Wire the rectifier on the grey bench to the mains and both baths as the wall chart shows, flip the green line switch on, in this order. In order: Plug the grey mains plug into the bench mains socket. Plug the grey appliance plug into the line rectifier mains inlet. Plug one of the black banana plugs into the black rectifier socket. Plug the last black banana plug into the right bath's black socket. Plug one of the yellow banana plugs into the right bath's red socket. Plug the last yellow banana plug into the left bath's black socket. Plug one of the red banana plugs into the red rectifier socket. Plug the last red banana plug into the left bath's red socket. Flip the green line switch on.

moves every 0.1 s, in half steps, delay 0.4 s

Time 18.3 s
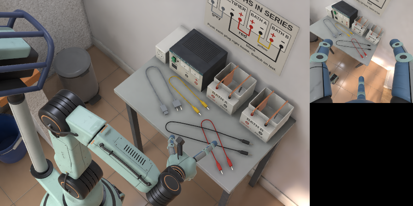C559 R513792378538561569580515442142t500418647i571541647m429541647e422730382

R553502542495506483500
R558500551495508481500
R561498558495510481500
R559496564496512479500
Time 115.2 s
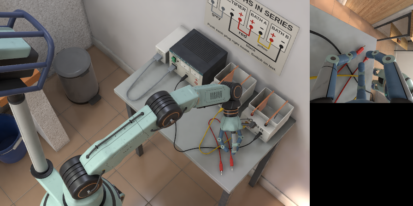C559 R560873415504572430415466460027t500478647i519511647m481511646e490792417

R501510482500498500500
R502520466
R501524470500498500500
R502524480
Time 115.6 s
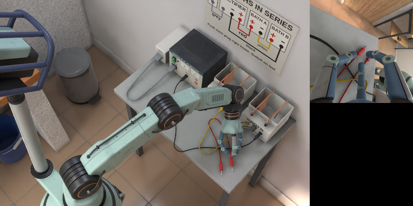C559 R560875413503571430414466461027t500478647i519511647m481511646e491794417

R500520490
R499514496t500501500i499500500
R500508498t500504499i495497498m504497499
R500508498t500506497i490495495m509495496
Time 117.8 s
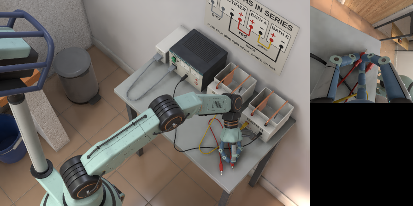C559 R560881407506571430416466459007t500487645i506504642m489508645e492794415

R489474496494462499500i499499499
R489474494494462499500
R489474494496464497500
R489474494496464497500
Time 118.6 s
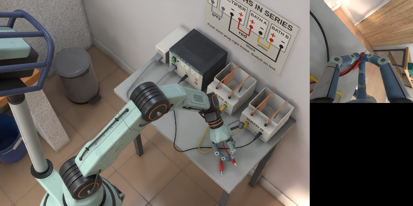C559 R557869405543565437445463425007t500486646i506503642m489508645e480769412

R486476501498464498500
R486476501496464497500
R485476505497464495500
R482476509499462496500
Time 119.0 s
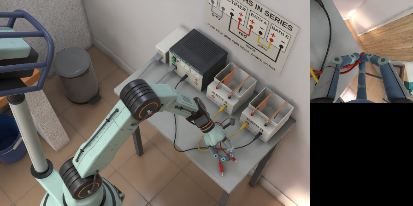C559 R555863405561561450467462414007t500486646i506503642m489508645e472759408

R482476511500464498500
R481478513500464498500
R481480517500462498500
R480480521498462500500
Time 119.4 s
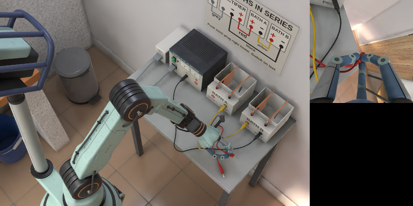C559 R553858406574558467491460409007t500486646i506503642m489508645e465751403

R480480521500464500500
R480482523500462498500
R479484525500462498500
R481486525500462498500t500507496i497499499m508493495
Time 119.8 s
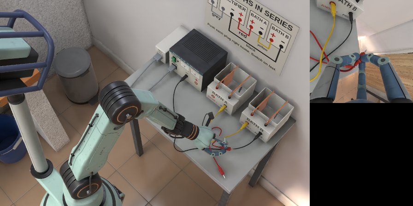C559 R549853410581557489515460410007t500486646i506503642m489508645e459745397

R481488527500462500500t500506497i498500500m507494496
R478490529500462500500t500507497i497499499m508493495
R475488534502462498500t500507496i496498497m509492494
R470490541502462500500t500508496i495497497m510491494
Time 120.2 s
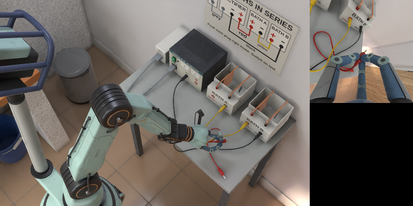C559 R544849416582556511539459418007t500486646i506503642m489508645e453740393

R461494560500466500500
R451498576500470500500i496498498
R447504588500476500500
R447510592500480502500
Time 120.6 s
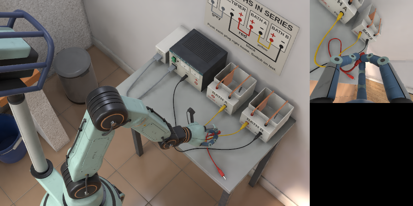C559 R539847423576555534560459432006t500487645i505503642m489509645e450738389

R447516590500480502500
R449518590500480502500
R452524595500482502500
R460532594500486502500
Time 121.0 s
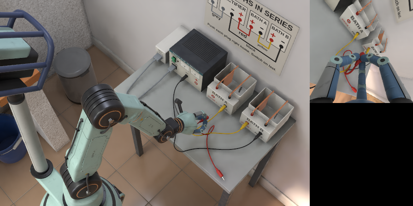C559 R528847440568555548572458445006t500487645i505503642m489509645e448737390

R471542592499492504500
R479550590497496504500
R488558585495498503500
R498560579495498505500
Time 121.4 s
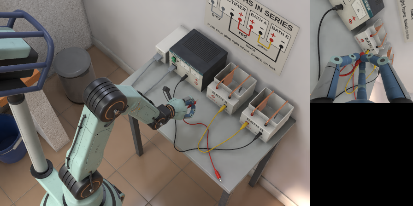C559 R517852461561557556579459455005t500487645i505503642m489509645e448740398

R509552563497498506500
R514540545497500506500
R513528529497500504500
R511520518t500506497i498500499m507491495
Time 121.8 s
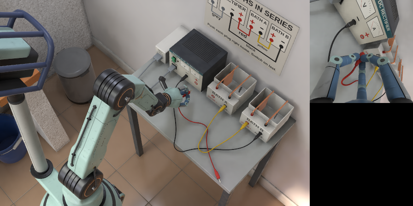C559 R514863480558560555582460458005t500487645i505503642m490509645e453748412

R506510509t500504498i500501500m505492496
R504502503
Rt500505498
hold
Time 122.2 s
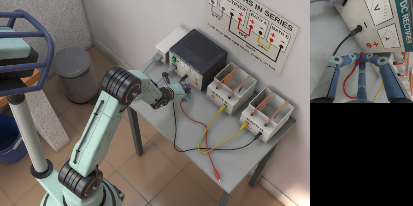C559 R516872489556563554583462460005t500487645i505503642m490509645e457757421

R500500500
R501498504505502495500
R502496509510504490500
R502496511512504488500
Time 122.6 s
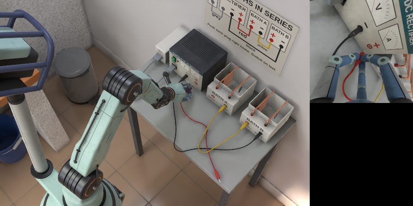C559 R517872490555563554583462460006t500486646i505504642m489508645e458758422

R502496509510504488500
R505500505507502493500
R508504503
R508504501i500499499m504493496
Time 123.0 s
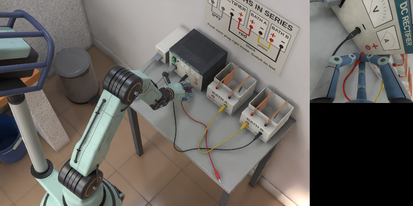C559 R517872491559558556580460456006t500486646i505504642m489508645e458759423

R506504501
R506504501
R504502503
R504502503t500503498i503502502m500495499
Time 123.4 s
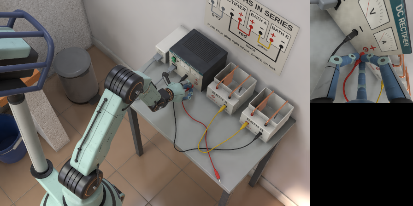C559 R519872492562553558578459454006t500486646i505504642m489508645e459761425

R504500503t500504498i502501502m502494498
R504500503t500503499i502501502m501494499
hold
R500500502
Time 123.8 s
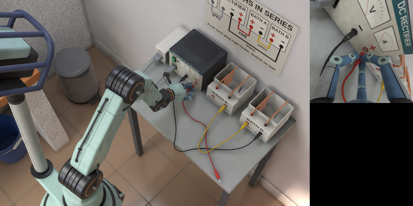C559 R520872493562553558578459454007t500486646i506503642m489508645e460762425

Rt500504498m502495498
hold
hold
R502498500t500507497i496498498m506494496
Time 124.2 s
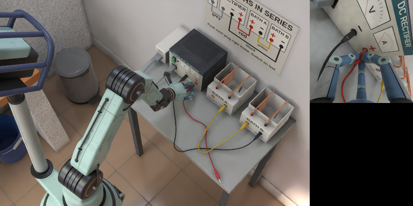C559 R520872493562553558578458454009t500485646i508504644m488507646e460762425

R502496500t500509496i493496496m509492494
R504498501i493496496m509492494
R506500503t500510496m509490494
R509500508t500512494i493496496m512489492
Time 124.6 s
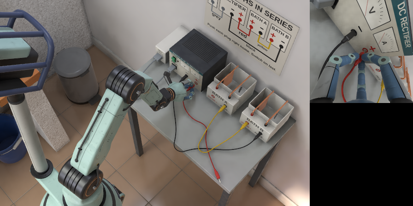C559 R520872493562553558578458454009t500485646i508504644m488507645e460762425

R510498510t500514493i491495494m515487490
R514498513t500516491i489493492m518486487
R514500513t500518490i487492490m521485485
R516500515t500520488i486491488m524484482
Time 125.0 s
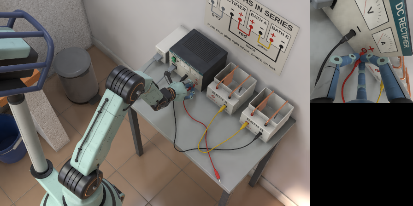C559 R521872494562553558578459454005t500487646i505502642m489508645e460762425

R518500515t500521488i486491489m525483481
R514500513t500521487i489493491
Ri490493492
R510500510
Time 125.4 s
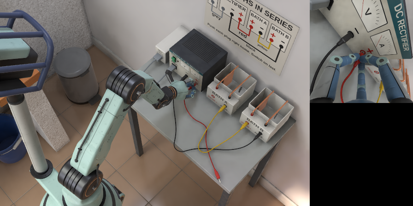C559 R522871495562553558578459454003t500487645i502501640m489507645e460763425

R509500508
R502500500
R497500495
R495500495
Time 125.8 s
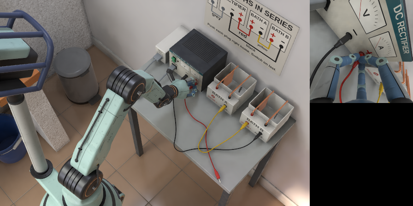C559 R523871496562553558579459454001t500487645i501501639m489507645e461763426

R495500495t500516491i496496497m518484486
R495500495t500517491i495496497m519483485
Rt499519489i493494495m521482482
Rt499522486i490493492m523480479
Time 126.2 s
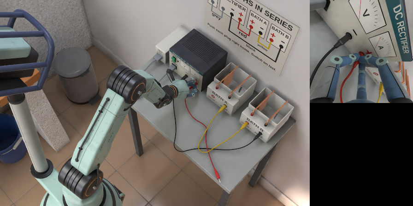C559 R523871496562553558578458454002t500487645i501501640m490508645e461763425

Rt499522486
R498500500500500500500t499522486
Rt499522487i491493493
hold
hold
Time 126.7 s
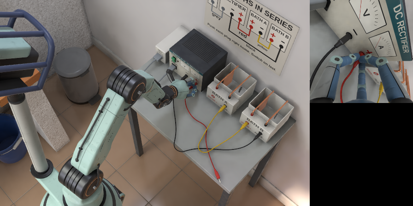C559 R523871496562553558578458453002t500487645i501501640m490508645e461763426

R500500500
hold
Rt499522486i492494494m524479478
hold
Rt499521487i493494495m524481479
R498500498t500511495i497497498m512490492
R497500495t500499500i501500500m500500501
R497500495t500498500i502501500m498501500
hold
Rt500499499
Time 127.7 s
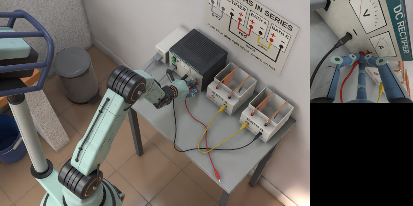C559 R523871496562552558578458453001t500488645i501501640m490508645e461763426

Rt500500499
R498500498i501501500m499500499
R496500497t500499500m499500500
R493498495i501501500m498500500
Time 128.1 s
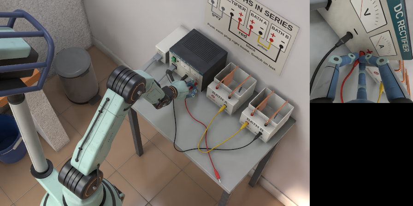C559 R523871495562552558578458453006t500485646i503501640m488510646e461763425

R488494488t500499500i501501500
R482484474498502500500t500496501i509505504m496502501
R475472459498506500500t500496501i512507505m496501501
R480468443500516502500t500496501i511506505m496501501
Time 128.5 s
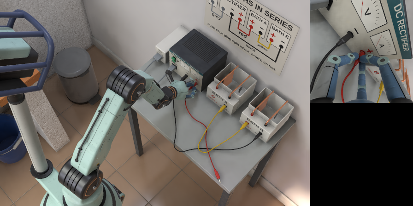C559 R522871495562553558578458454008t500484645i504502640m487510645e460763425

R494476432500528502500i508504503
R507486430497536504500
R514496433497538504500i503502501
R517500438497538504500
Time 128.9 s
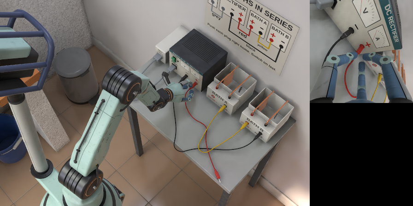C559 R518867488564553555577458451020t500480646i512507644m483510646e457758422

R519500440497540504500
R518502444497540504500
R516502446497540504500
R516502446497540504500
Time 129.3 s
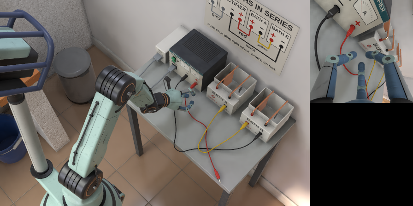C559 R519865473574555537563460434026t500479646i518510646m482511646e454752418

R517500450497540504500
R517502450499540504500
R515502452499538504500
R517500450499540504500
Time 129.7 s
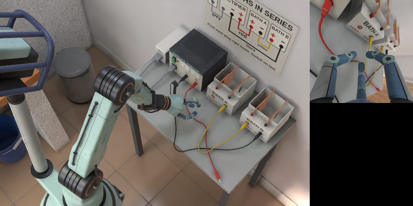C559 R523865460580558515543461419027t500479646i519511646m482511646e453752418

R517500452499540504500
R517500452499540504500
R517500452502538502500
R517500452502538502500
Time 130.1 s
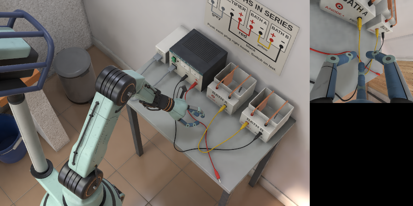C559 R526865448579561491520461410027t500479646i519511646m482511646e454752418

R517502450501538504500
R517500450501538504500
R517500450502538502500
R520500449502538502500
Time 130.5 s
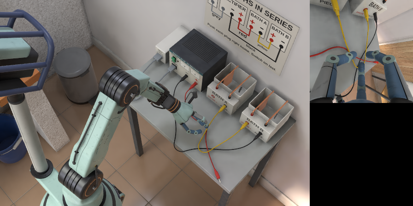C559 R530865437572563470494463407027t500479646i519511646m482511646e456754418

R520500445502538502500
R521500443502538502500
R521500441502538502500
R521504441502538502500
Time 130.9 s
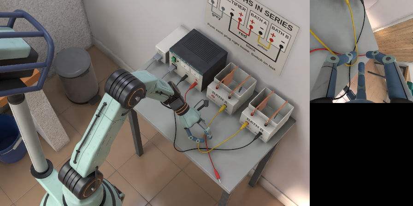C559 R533866425558566452469463412027t500479646i519511646m482511646e461756417

R522512437504538503500
R521522441504534501500
R517534452502530500500
R512536466500522500500
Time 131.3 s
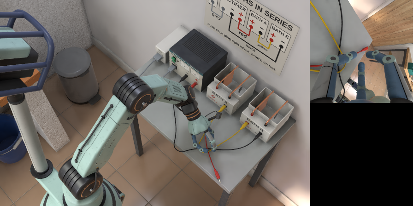C559 R537866413541568439447464424027t500479646i519511646m482511646e467759414

R508530481500510500500
R502518490
hold
R500502500
